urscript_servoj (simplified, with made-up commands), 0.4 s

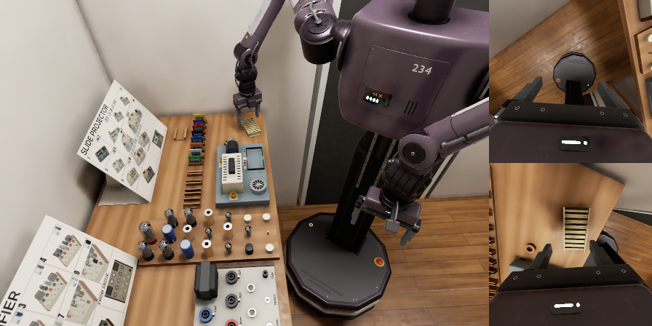R joints 63 138 -127 114 -32 0 -4, -7 -534 80, 0 0 -100, -88 47 0, 74. L joints 136 8 -143 136 -30 8 24, 305 97 197, 0 0 -100, 8 -100 0, 110. Torso joints 838. Base. Camera 801 76 864, -54 -43 -73, -59 81 -4
right: servoj([1.0924, 2.4163, -2.2118, 1.9863, -0.5592, 0.0028, -0.0646])
right: rq_move(82)
left: servoj([2.3726, 0.1346, -2.5035, 2.3666, -0.5201, 0.1428, 0.4180])
left: rq_move(0)
set_torso([0.838])
set_base([0.000, 0.000, 0.0000])

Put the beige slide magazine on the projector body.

right: servoj([1.0763, 2.3061, -2.3510, 1.8968, -0.3879, 0.0210, 0.0664])
left: servoj([2.3756, 0.1374, -2.5041, 2.3686, -0.5201, 0.1440, 0.4165])
set_base([0.000, 0.000, -0.0002])
